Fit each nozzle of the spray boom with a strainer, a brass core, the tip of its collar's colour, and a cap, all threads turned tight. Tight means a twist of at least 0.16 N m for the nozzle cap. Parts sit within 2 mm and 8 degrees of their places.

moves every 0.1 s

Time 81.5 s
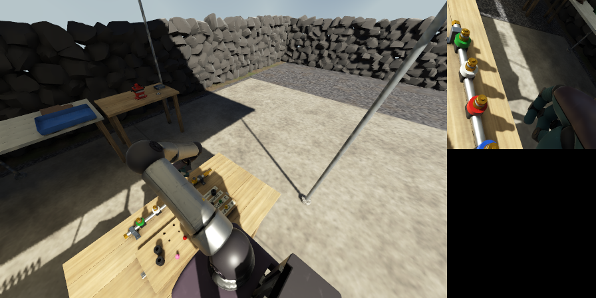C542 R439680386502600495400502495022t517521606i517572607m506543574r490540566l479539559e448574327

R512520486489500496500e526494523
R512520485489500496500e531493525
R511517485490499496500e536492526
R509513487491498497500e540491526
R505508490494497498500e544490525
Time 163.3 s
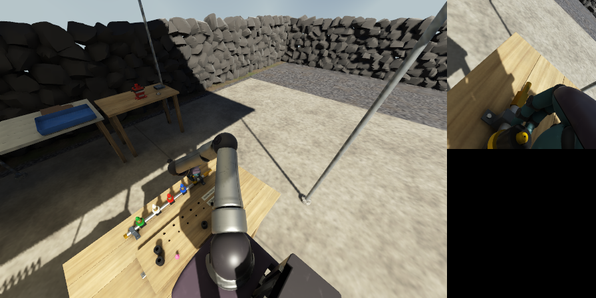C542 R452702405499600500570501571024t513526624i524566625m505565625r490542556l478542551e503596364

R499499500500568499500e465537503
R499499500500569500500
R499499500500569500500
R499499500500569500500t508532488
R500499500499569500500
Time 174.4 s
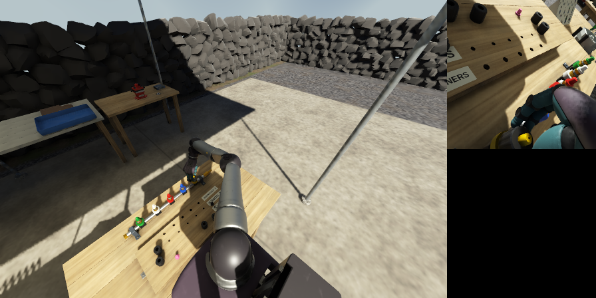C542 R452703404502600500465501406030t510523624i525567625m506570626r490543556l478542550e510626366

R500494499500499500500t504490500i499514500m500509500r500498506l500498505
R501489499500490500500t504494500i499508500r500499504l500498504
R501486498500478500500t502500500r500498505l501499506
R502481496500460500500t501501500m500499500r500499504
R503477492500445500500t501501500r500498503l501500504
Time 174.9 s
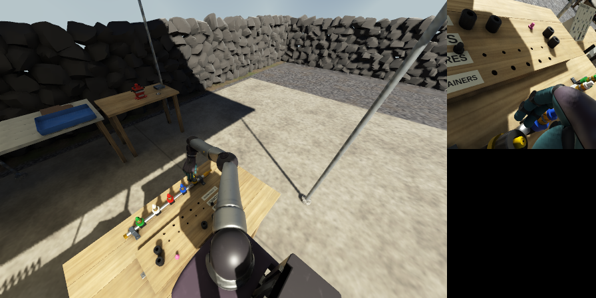C542 R453699404501600500486501401049t514515624i524579625m506579626r490541563l479539557e505624366

R506476487499435499500r500500502l500500502
R510477481499431499500r500500502e485461499
R514483476499430499500l500500501e495447497
R517490471499430499500e503442495
R520498469499431499500
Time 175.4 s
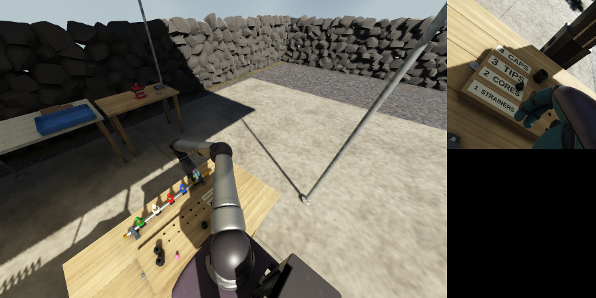C542 R457690397501600501575501434048t515515624i524579625m506578626r490541566l479539559e500606365

R520502469498431498500
R519504469498431499500
R519504469499431499500
R518504469499430499500e527466489
R518504468499430499500e529467487
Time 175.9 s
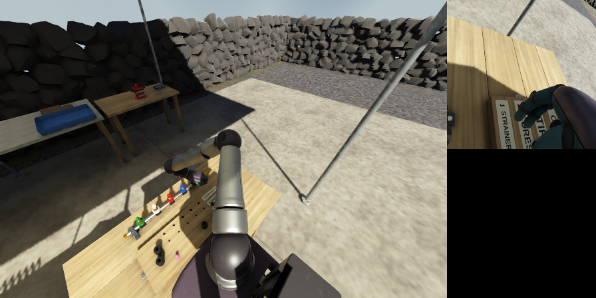C542 R465692385501600501595499530048t515515624i524579625m506578626r490541566l479539560e509589362

R518504468499431499500e534470486
R518504468499431499500e538470483
R518504468499431499500e544472481
R518504468499430500500e548474476
R518504468499430500500e554477472
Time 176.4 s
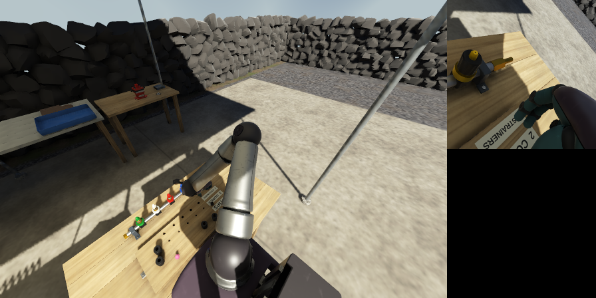C542 R472694373502600501523499597048t515515624i524579625m506578626r490541566l479539560e525576354

R517504468499431500500e559481469
R517504468499431500500e562486465
R518504468499431500500e563493462
R519504469499430500500e562500461
R520504469499430500500
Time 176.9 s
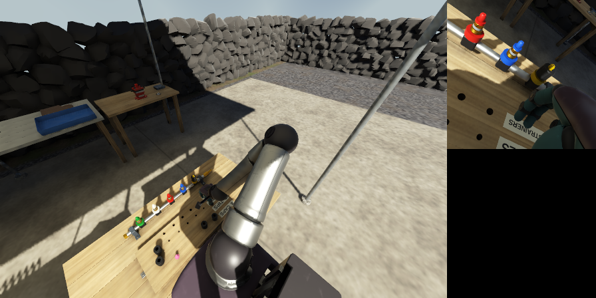C542 R479696359502600500429501570048t515515624i524579625m506578626r490541566l479539560e549571340

R521505471499430500500
R521507472499431500500e540526482
R520511475499431500500
R517514477499432500500
R513517483499441500500
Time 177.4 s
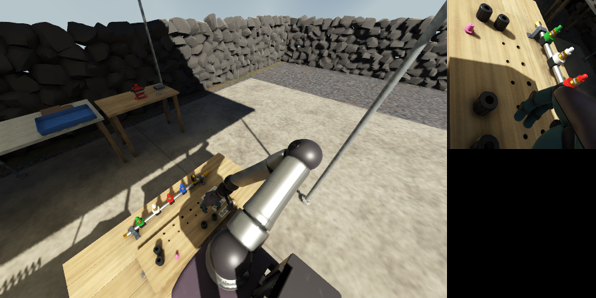C542 R487700347502600501403502475048t515515624i524579625m506578626r490541566l479539560e564580334

R509518489499453500500
R504516495499471500500
R501513498
hold
hold
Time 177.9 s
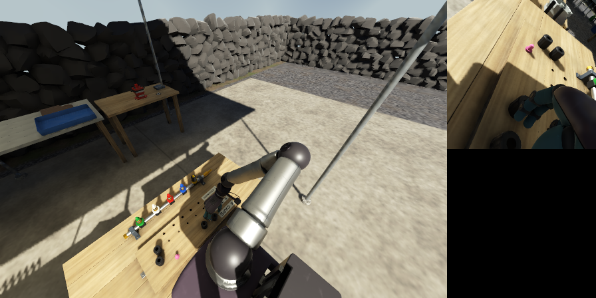C542 R489706343501600501423501437048t515515624i524579625m506578626r490541566l479539560e562588341

R499501499500500500500
hold
hold
hold
R500507500t500505500i500495500m500495499
R500513500
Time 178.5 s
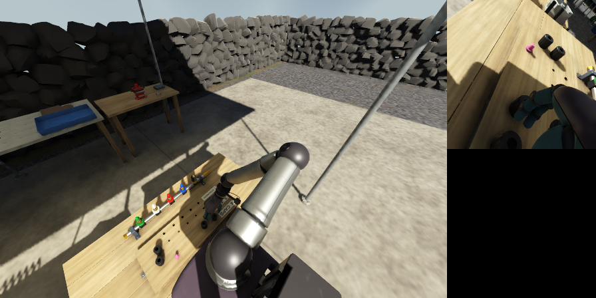C542 R489707344501600501423501436047t515516624i524578625m506577625r490541566l479539560e561589341

R500515500i500495500m500495500
R500511500t500504500i500495500m500496500
Ri500495500m500496500
Rt500503500i500496500m500495500
Rt500503500i500495500m500496500
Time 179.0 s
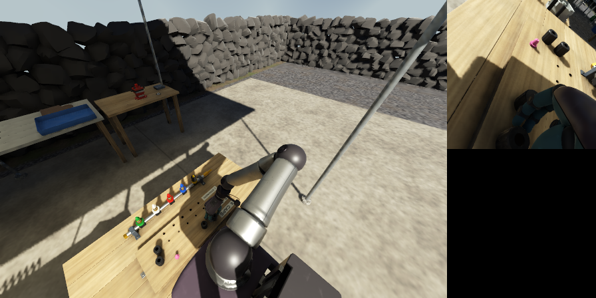C542 R489711344501600500423501437033t515522624i524569625m506570625r490541566l479539560e561592343

R500499499t500503500i500496500m500496500
R500495499t500504500i500495500m500496500
R500490499500499500500t500499500i500501500m500495500
R498482501500496500500t500503500i499498500m500499500
R494476503500491500500t501511498i499496499m500497499r500500498l500500498
